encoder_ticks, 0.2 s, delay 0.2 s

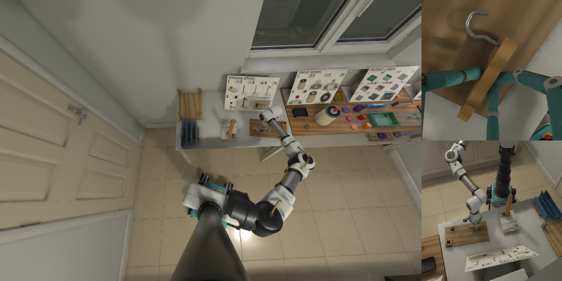R joints 69 32 -82 75 72 -81 -150, 671 -215 45, 1 0 -100, -97 -24 -1, 9, tips 0 -18 199, 5 5 197, -5 5 197. Torso joints 399. Base. Camera 45 11 1139, 34 12 -93, 33 -94 0
2829,2414,1111,2906,2867,1127,340,9,0,-18,199,5,5,197,-5,5,197,399,0,0,2048

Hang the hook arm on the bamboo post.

2855,2429,1127,2942,2883,1087,352,0,0,0,193,-1,-10,192,-1,-8,193,400,0,0,2048
